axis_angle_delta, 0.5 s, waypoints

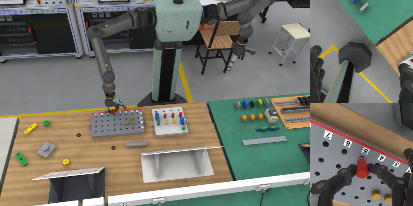R 505 -469 74, 0 2 -100, -50 87 2, 13, tips 0 -15 144, 23 77 145, 0 16 146, -23 83 143. L 405 328 354, 0 0 -100, 72 -69 0, 126, tips 0 76 145, 23 -74 147, 0 -74 147, -23 -74 147. Base. Camera 1535 -375 1379, -63 11 -77, 13 99 4

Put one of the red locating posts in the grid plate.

right position: 0.0 0.0 -1.3; gripper: 0.0; thumb: 0.0 2.1 -1.0; index: 0.0 0.0 0.0; middle: 0.0 -3.1 -1.7; ring: 0.0 0.0 0.0
left position: 0.0 0.0 0.0; rotation: -0.56 -0.28 -0.78 0.7
base: 0.0 0.0 0.0
